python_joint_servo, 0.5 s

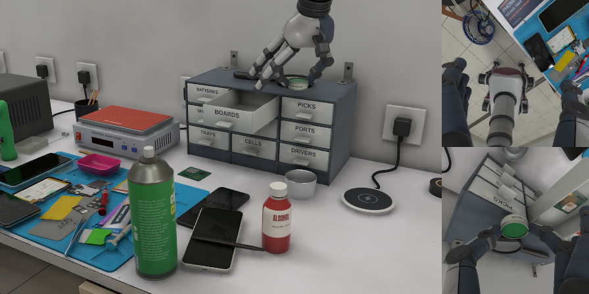R joints 118 35 -56 61 -114 59 4, 475 -746 226, 35 -3 -94, 6 100 -1, 34, tips 0 -27 145, 23 89 139, 0 24 146, -23 89 139. L joints 117 1 64 78 120 73 -23, 529 -48 284, 0 0 -100, 0 -100 0, 126, tips 0 76 145, 23 -74 147, 0 -74 147, -23 -74 147. Torso joints 237. Camera -356 -352 453, 89 -25 -38, -27 -96 0
right.servo_j([2.064, 0.612, -0.975, 1.069, -1.986, 1.029, 0.073])
right.gripper.move(0.034)
right.move_thumb(0.000, -0.027, 0.145)
right.move_index(0.023, 0.089, 0.139)
right.move_middle(0.000, 0.024, 0.146)
right.move_ring(-0.023, 0.089, 0.139)
left.servo_j([2.040, 0.025, 1.118, 1.366, 2.095, 1.267, -0.409])
left.gripper.move(0.126)
left.move_thumb(0.000, 0.076, 0.145)
left.move_index(0.023, -0.074, 0.147)
left.move_middle(0.000, -0.074, 0.147)
left.move_ring(-0.023, -0.074, 0.147)
torso.move(0.237)

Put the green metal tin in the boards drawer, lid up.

right.servo_j([2.146, 0.370, -0.907, 1.423, -1.905, 0.898, -0.060])
right.gripper.move(0.019)
right.move_thumb(0.000, -0.012, 0.140)
right.move_index(0.023, 0.079, 0.145)
right.move_middle(0.000, 0.002, 0.138)
right.move_ring(-0.023, 0.079, 0.145)
left.servo_j([2.041, 0.024, 1.119, 1.366, 2.095, 1.267, -0.408])
